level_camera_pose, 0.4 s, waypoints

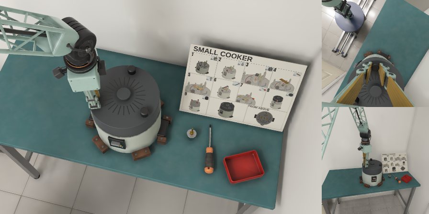R -219 1127 578, 0 100 1, -13 -1 99, 29. Base. Camera 2141, 0 90 44, 100 0 0
R445782395500600501487499599029 B500500500

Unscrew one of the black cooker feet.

R445782395500600500444500583039
